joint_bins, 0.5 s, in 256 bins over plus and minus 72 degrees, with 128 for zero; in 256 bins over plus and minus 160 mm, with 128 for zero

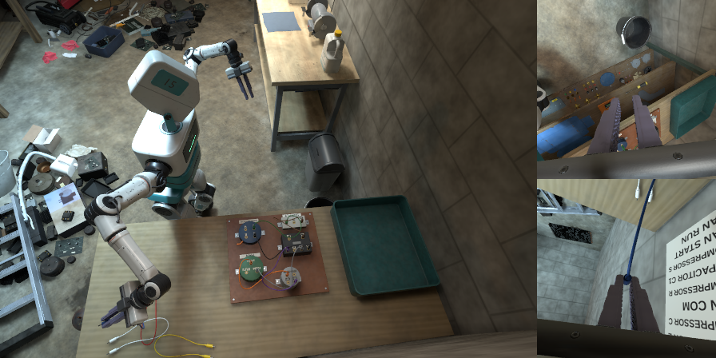R joints 9 133 -44 82 -90 96 116, 81 -773 319, -68 -43 -59, 54 -84 0, 11. L joints 75 102 -37 119 -58 87 122, 354 365 321, 45 -36 -82, 89 18 41, 20. Torso joints 375. Base. Camera 565 -787 1411, -3 52 -86, 99 15 6

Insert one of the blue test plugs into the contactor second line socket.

148 134 145 121 111 124 78 0 128 128 128 128 128 128 128 40 128 128 128 128
